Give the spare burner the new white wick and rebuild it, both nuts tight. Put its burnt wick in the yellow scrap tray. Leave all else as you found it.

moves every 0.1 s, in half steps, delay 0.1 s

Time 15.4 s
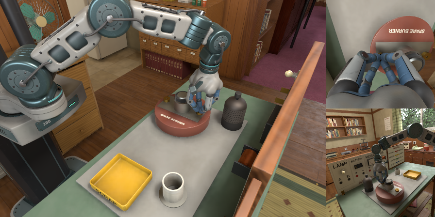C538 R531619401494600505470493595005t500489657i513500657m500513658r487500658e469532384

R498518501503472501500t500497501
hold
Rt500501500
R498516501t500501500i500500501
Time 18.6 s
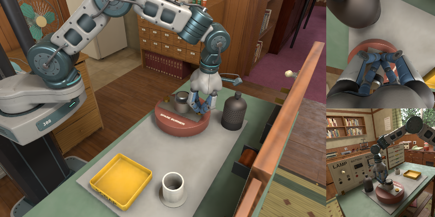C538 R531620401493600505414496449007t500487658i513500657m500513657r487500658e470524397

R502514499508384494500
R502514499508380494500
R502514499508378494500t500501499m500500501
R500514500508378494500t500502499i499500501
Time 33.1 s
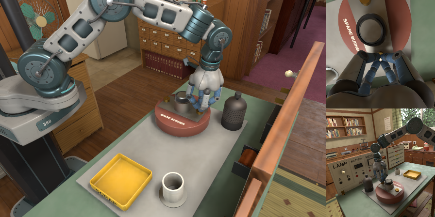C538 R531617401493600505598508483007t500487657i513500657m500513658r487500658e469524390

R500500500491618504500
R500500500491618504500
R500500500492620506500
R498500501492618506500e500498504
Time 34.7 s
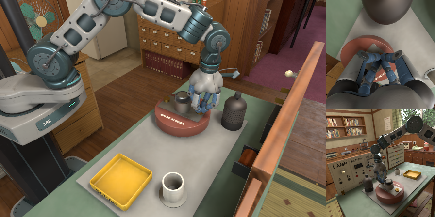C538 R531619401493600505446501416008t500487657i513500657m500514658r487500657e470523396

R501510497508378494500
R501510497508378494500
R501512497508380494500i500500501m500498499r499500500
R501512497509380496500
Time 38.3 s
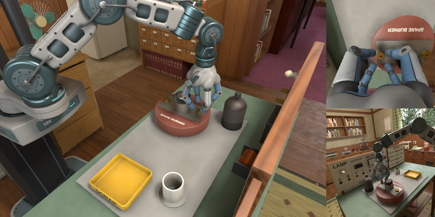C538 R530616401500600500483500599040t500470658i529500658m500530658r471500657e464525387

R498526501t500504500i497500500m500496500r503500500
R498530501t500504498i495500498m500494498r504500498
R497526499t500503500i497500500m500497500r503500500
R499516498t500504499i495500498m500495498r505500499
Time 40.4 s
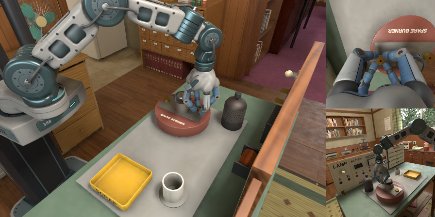C538 R530619401500600500482500598022t500480657i520500657m500521657r479500657e465526387

hold
hold
R500486500
R498468501500502500500
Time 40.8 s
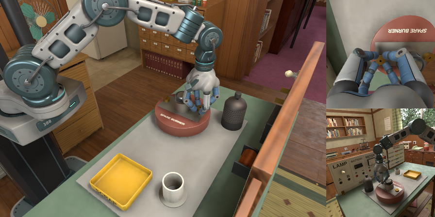C538 R530619401500600499482500598022t500480657i520500657m500521657r479500657e465526387

R495446498500510500500
R488438495500522500500
R475458486500548500500
R461488479500576500500
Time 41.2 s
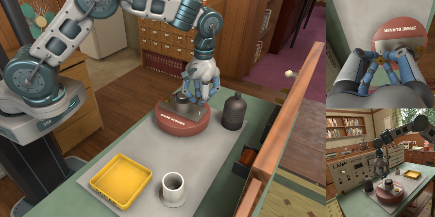C538 R528608401500600500495500600022t500480657i520500657m500521657r479500657e462522387

R452512475500592500500
R450524476500596500500
R449530474500598500500
R450530476500596500500
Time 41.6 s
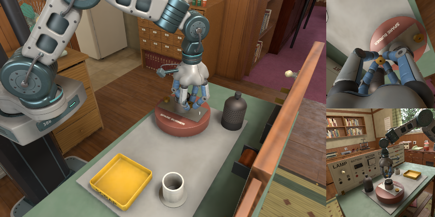C538 R518611395500600499559501581022t500480657i520500657m500521657r479500657e455515383

R456528479502584499500
R467530483503566501500
R481538489501538502500
R493544495500516500500
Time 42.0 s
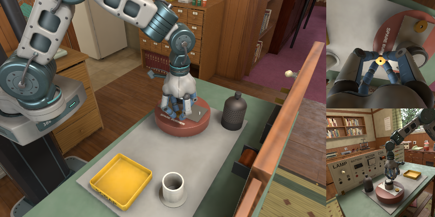C538 R510618391500600500593500537022t500480657i520500657m500521657r479500657e451512381

R497538499r517500492e514518497
R498524501m499482492
R500510500
R500502500m499482491
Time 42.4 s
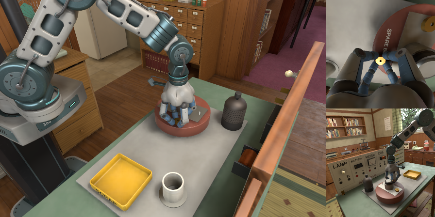C538 R509625391500600500594500534022t500480657i520500657m500521658r479500657e453515380

hold
hold
R500500500t500505498i492500497m499491496r509500496
R500498500t500499500i499500500m500500501r499500500
Rt500498500i502500500m500502500r498500500
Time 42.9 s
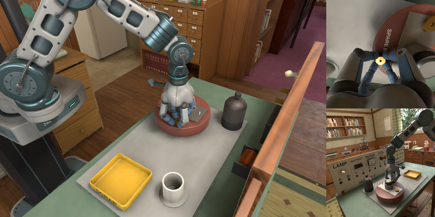C538 R509625391500600500594500534022t500480657i520500657m500521658r479500657e453515380

R500496500t500496500i504500500m500504500r496500500
R500484500t500491500i509500500m500508499r492500500
R500464500i508500500
R501438502500502500500r496500500
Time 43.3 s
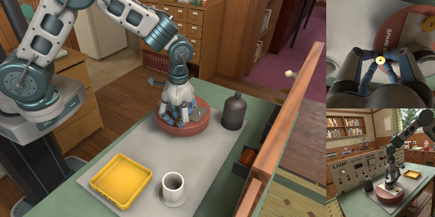C538 R509623391500600500594500534033t500474657i525500657m500526658r474500657e453514380

R500420504498508501500
R496420513500532500500
R490432525499560498500t500506500i494500500m500494500r506500500
R487464536499586498500t500512500i488500500m500488500r512500500
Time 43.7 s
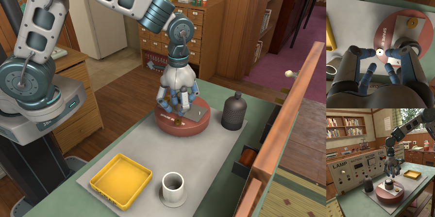C538 R509608392501600500597499524042t500469657i530500657m500531657r470500658e446509380

R487492545499602498500t500512500i488500500m500488500r512500500
R487506545501608497500t500512500i488500500m500488500r512500500
R487508545502610495500t500503499i496500498m500496498r504500498
R485508546502610495500t500506497i490500495m500490495r510500495
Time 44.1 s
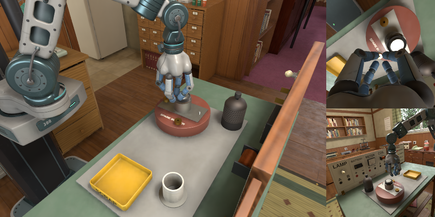C538 R506604401502600498589498455016t500483658i518500658m500518658r482500658e443506385

R485508546502610495500t500502499i498500499m500498499r503500499
R485508546502610495500t500505499i493500498m500493498r507500498e493496526
R484506544503610492500t500508497i489500495m500489495r511500495e495498525
R487506545503608492500t500509496i487500493m500487493r513500493
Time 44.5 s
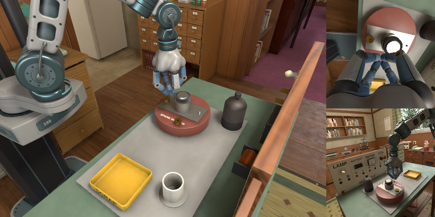C538 R503606411504600496528496404006t500487656i512500655m500513655r488500656e442505392

R487506545505604493500t500498501i503500502m500503502r497500502
R487506538505590493500t500499500i501500500m500500501r500500501
R489504528504574494500t500499501i502500501m500502501r498500501
R492502520503552496500t500502499i498500499m500498499r502500499
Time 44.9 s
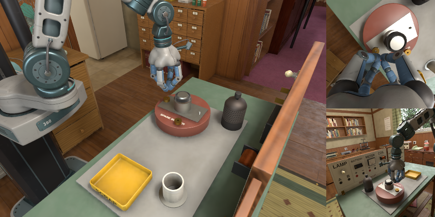C538 R500607420506600495455499411007t500487656i512500656m500513656r488500656e440504398

R496502515502534499500t500505498i493500497m500493496r508500496
R499502507502516499500t500509495i487500493m500486492r514500492
Rt500507497i490500495m500490495r510500495
R499500498500500500500t500501500i500500501m500499500r501500500
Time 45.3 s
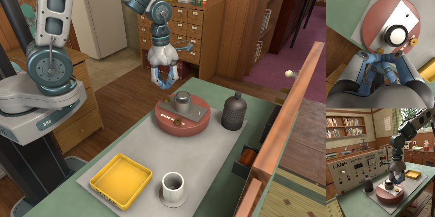C538 R499608423507600495432501427003t500489656i510500655m500511655r490500656e440503400

Rt500500501i500500501
Rt500499501i502500501m500501501r499500501
Rt500502499i498500499m500498499r503500499
Rt500499500i501500501m500500501r499500501
Rt500499500
R500502500
R500510500t500501500
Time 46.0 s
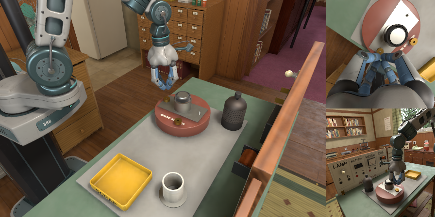C538 R499608423507600495432501427008t500486657i513500657m500513658r487500658e440503400

R500520500
R500534500
R500542500
R500538500
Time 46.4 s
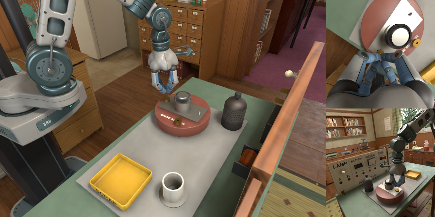C538 R499613423507600495432501427007t500487658i513500658m500513658r487500658e442504401

R500528500
R499528498
R499530498500492500500
R500520500496452502500
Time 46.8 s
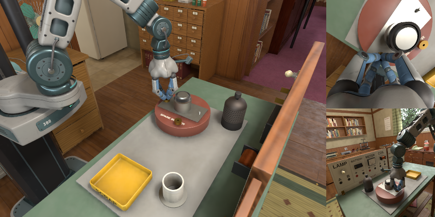C538 R499620423507600495432501426007t500488657i513500658m500514658r487500658e446507403

R499518498491408504500t500499501
R499518498490384507500
R499518498490380507500m500497499
R498518496488380508500t500498502m500496498
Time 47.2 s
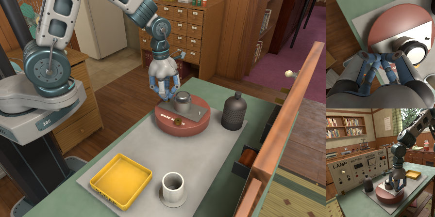C538 R499620423508600496492496400007t500489656i513500658m500515659r487500658e446507402

R501518497488380508500t500497502
R500518496488380508500m500495498
R501518497490380507500t500496503m500494497r501500499
R501518497490380507500t500495503m500493497
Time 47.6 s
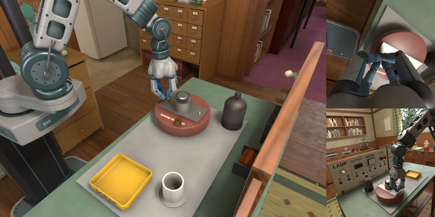C538 R499620423507600496572492431007t500489656i513500657m500516659r486500658e446508401

R501518497489380505500m500493496
R502518499489380505500t500495503m500493496
R502518499487380506500t500494503m500498499
R502518499487380506500m500501501
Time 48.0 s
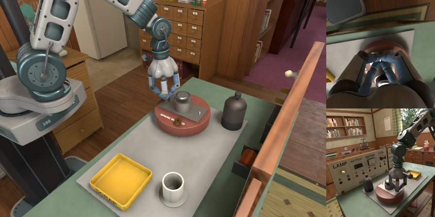C538 R499619423507600496599493512003t500489657i512500657m500511656r486500658e446509400

R501518497490380507500t500494503e504512494
R503518496492380506500t500494504m500501501r501500500e504514491
R503518496492380506500t500494504m500502501
R504518498489382505500t500494504
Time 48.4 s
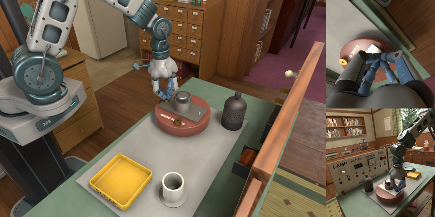C538 R499620423507600495554500584004t500488657i513500658m500511657r486500658e446510398

R504518498489380505500
R504518498492380506500t500494503m500504502
R504518500492380506500t500494503
R503518501492380506500m500505503r501500500
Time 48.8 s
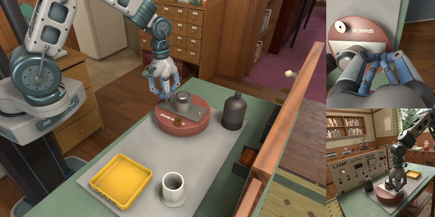C538 R499619422507600495470507595004t500487658i514500658m500510656r487500657e446511398

R503518501492388506500
R503518501496428504500m500506503
Rt500495502
R501518502498494501500m500507504
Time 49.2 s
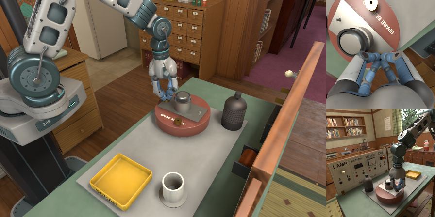C538 R499619422507600495419509558005t500487659i514500658m500511656r488500657e445511397

Rt500495501
Rt500501499m500508504
R501516502t500504497r499500501
R500502500t500504498
R500490500500508500500t500503499m500509505r499500502
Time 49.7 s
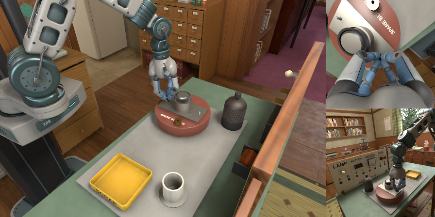C538 R499619422507600495419509557007t500484659i514500658m500511656r488500657e445511397

R498488501504548498500m500506503r499500501
R498494501506592495500m500501501
R500498500508614494500m500497498
R501500502508620494500m500496498
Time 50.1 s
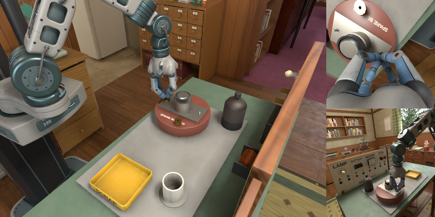C538 R499618423507600495443508582011t500487658i513500658m500517660r487500658e445510397

R500500500510620493500
R500500500510618493500m500498499
R499500498509618496500e501502497
R500500500509620496500
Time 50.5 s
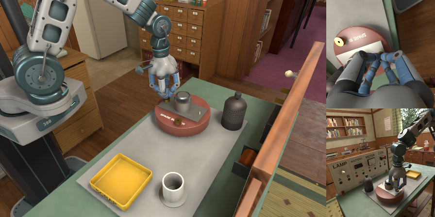C538 R499618423508600495527503596007t500487658i513500658m500514658r487500658e445509398

R500500500510620493500
R500500500510620493500
R500500500508618494500
R502500499509618496500
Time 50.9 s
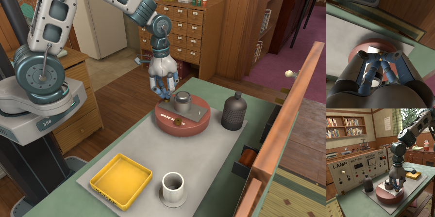C538 R499618423507600495592495539007t500487658i513500658m500513658r487500658e445509398

R500500500511618495500
R499500498510620493500
R500500500508620494500
R500502500508620494500
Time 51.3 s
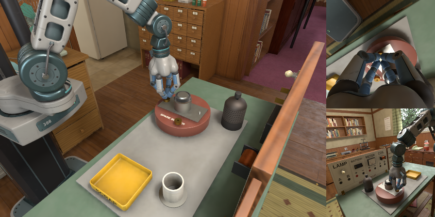C538 R499618423507600495588491454007t500487658i513500658m500513658r487500658e445508399

R500500500508618494500
R500500500508618494500
R500500500510618493500
R500500500510618493500
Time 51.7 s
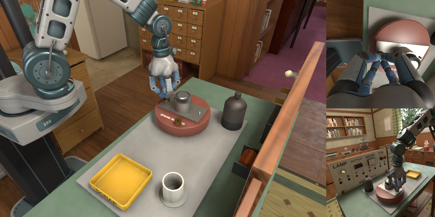C538 R499618423507600494519493402007t500487658i513500658m500513658r487500658e445507401

R497500499508620494500e499498503
R500502500508612494500
R500514500504570496500
R500524500502518499500
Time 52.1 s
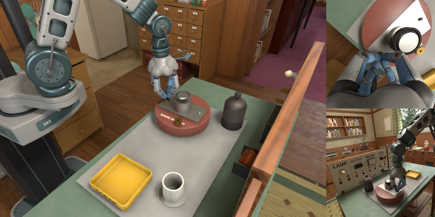C538 R499618423507600495438500422007t500487658i513500658m500513658r487500658e445506402

R500518500497454504500
R499514498492406506500
R499514498490384507500r500500499
R499514498490378507500t500499501m500498499
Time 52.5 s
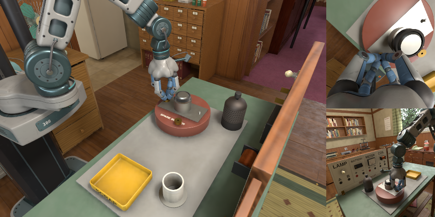C538 R500619423508600495457499410007t500488657i513500658m500514658r487500658e446507402

R497514499490378507500t500498501
R498514496488380508500m500496498r502500500
R498514496488378508500t500496502r501500500
R498514496490378507500t500496503m500495498
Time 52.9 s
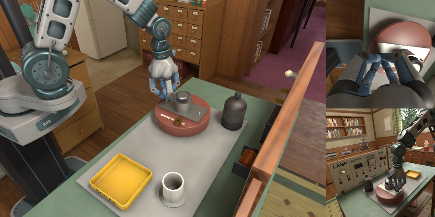C538 R499620423507600495542493410007t500490656i513500658m500516659r486500657e446508401

R501512497490378507500t500495503m500494497
R501512497489380505500m500493497
R501514497489380505500t500494504
R501514497489378505500m500498499r502500499
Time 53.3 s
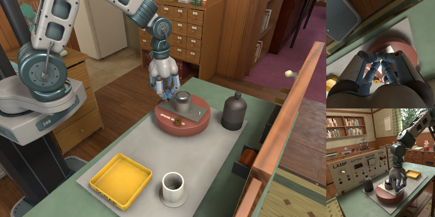C538 R499619423507600495597492476004t500490656i513500658m500513657r485500658e446509400

R501514497490378507500t500493504m500501501r503500499
R503514496490380507500m500502501r504500499
R503514496489378505500t500492504
R501514497491378504500t500492504r505500498
